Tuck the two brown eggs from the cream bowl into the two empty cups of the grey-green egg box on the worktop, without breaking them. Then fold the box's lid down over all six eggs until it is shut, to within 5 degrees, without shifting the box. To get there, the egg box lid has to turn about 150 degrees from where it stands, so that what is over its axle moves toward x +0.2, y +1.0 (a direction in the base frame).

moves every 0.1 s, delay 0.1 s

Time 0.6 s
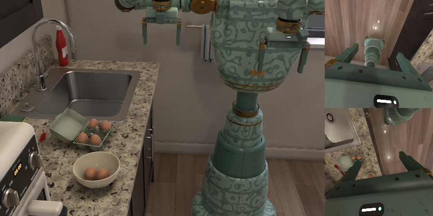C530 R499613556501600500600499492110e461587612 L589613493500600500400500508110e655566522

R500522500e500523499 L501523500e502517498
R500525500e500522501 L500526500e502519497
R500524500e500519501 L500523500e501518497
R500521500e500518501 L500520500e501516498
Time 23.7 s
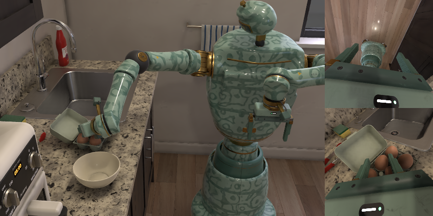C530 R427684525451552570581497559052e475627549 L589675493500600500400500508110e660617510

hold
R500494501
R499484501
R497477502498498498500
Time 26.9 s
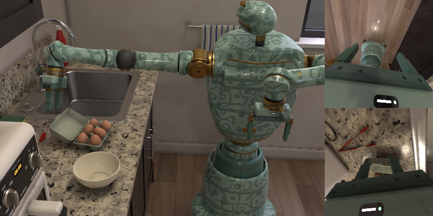C530 R393672539490591461523541589052e460642592 L589675493500600500400500508110e660617510

R502513500500500500460
R504523500500500500466
R504529500
R504528500
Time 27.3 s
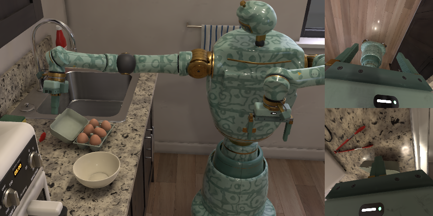C530 R394681539490592461523540589000e460651594 L589675493500600500400500508110e660617510

R503522499e501513506
R504514499
R505506500
R505500500
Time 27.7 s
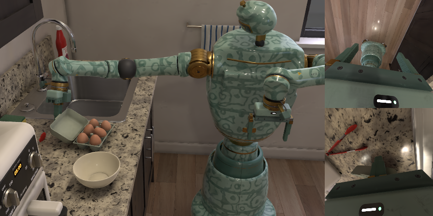C530 R395688538490591461523540589000e461656597 L589675493500600500400500508110e660617510

R504496500
R504491499
R505488499
R505485499
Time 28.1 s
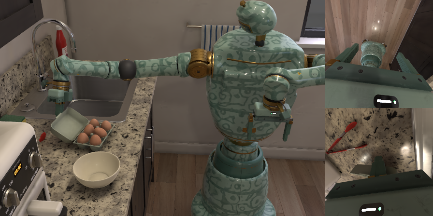C530 R397685538490591461523540589000e461656597 L589675493500600500400500508110e660617510

R505484499
R505482499
R507482499
R510482498
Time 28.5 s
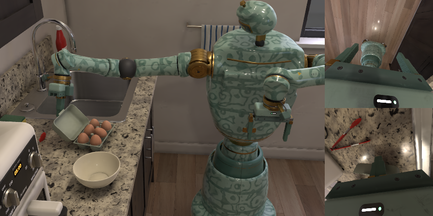C530 R399678537490591461523540589000e460654597 L589675493500600500400500508110e660617510

R511482497
R514482497
R516482496
R519485496
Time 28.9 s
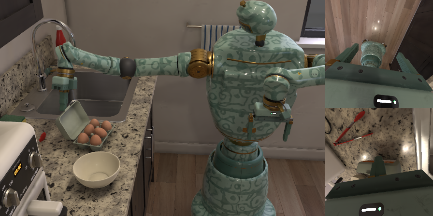C530 R405671536490591461523540589000e460654597 L589675493500600500400500508110e660617510

R522488495
R524491495500500500500
R525492494
R525495494
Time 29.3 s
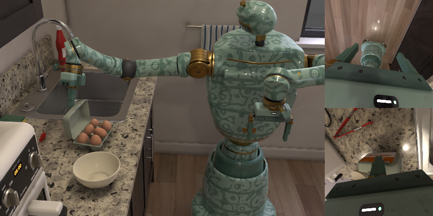C530 R415666533490591461523541589000e461657599 L589675493500600500400500508110e660617510

R525499494
R525502494
R525504494
R525506494
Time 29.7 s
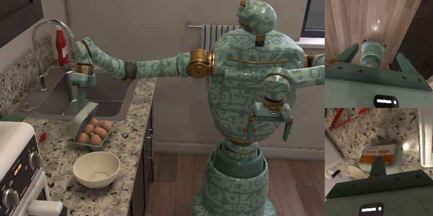C530 R425667530490592461523540589000e462660601 L589675493500600500400500508110e660617510

R524508495
R521510495
R518512496
R515512497
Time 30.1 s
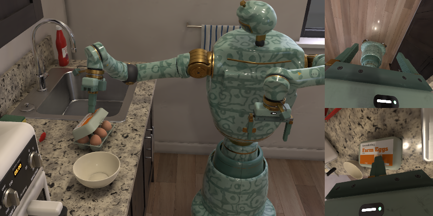C530 R433670528490592461523540589000e462663602 L589675493500600500400500508110e660617510

R514513497
R511512498499500500500
R509511499
R506509499
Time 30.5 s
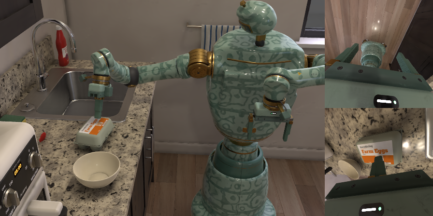C530 R439676527490591460523541588000e464669604 L589675493500600500400500508110e660617510

R505508499
R503506500
R501504500
R500502501
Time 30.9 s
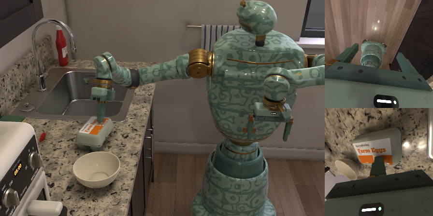C530 R440679527490591460523541588000e465670605 L589675493500600500400500508110e660617510

hold
hold
hold
Re501505495
Re503512490
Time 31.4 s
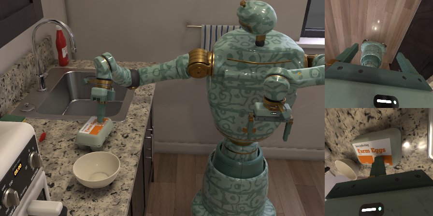C530 R440679527490591460523541588000e465671604 L589675493500600500400500508110e660617510

R500501500e503513488
Re503511488
R500494500501500500500
R500484500
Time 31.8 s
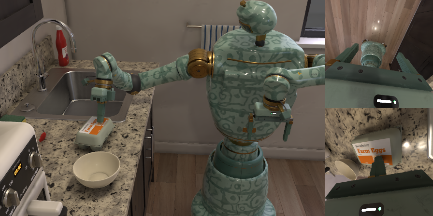C530 R440679527490591461523540589000e466675600 L589675493500600500400500508110e660617510

R500472502505500499500
R500463503511500497500
R501462503515500496500
R502466504516500496500
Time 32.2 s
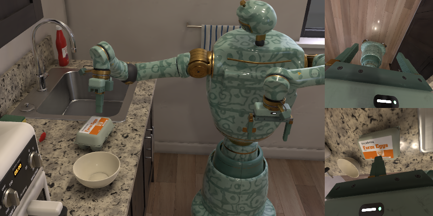C530 R440665528494596474524527593000e461655598 L589675493500600500400500508110e660617510

R502476503514500497500
R501486502510500498500
R502491500507499498500
R502492500506499498500e501484491
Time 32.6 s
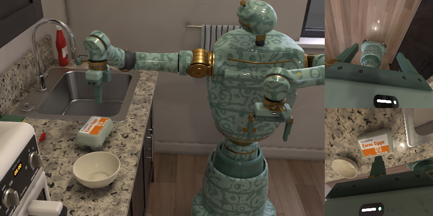C530 R441658528497599489524512596000e460644593 L589675493500600500400500508110e660617510

R500492503506500499500
R499494505507501499500
R500495504505501499500e503476500
hold
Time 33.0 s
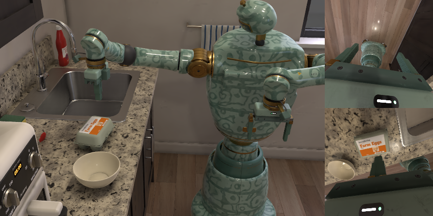C530 R441655529500600499525501597000e461634591 L589675493500600500400500508110e660617510

hold
hold
R500500501500500500500
R500500501500500500540
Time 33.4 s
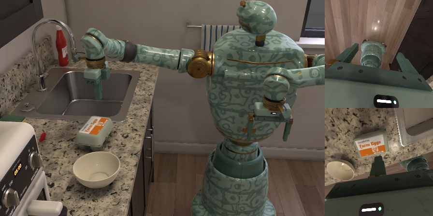C530 R441655530500600499525501597000e461633591 L589675493500600500400500508110e660617510

R500500500500500500540
R500499500500500500540
R500499501500500500540
R501499501500500500540
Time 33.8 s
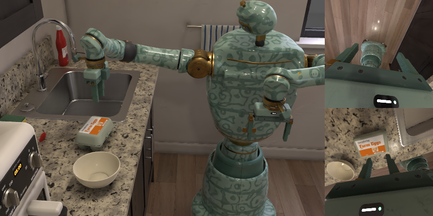C530 R441655530500600499525501597069e461633591 L589675493500600500400500508110e660617510

R501500500500500500540
R500500500500500500530
hold
hold
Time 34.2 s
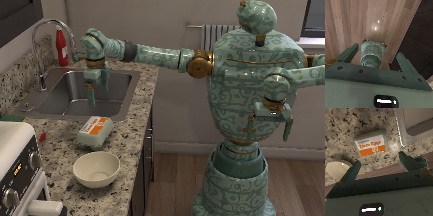C530 R441655529500600499525501597110e461633591 L589675493500600500400500508110e660617510

hold
hold
hold
hold
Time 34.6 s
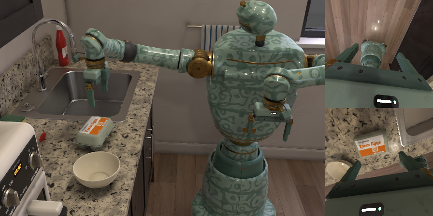C530 R441655529500600499525501597110e461633591 L589675493500600500400500508110e660617510

hold
hold
hold
hold
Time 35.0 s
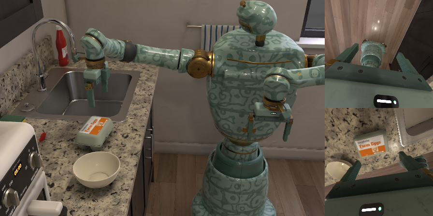C530 R441655529500600499525501597110e461633591 L589675493500600500400500508110e660617510

done
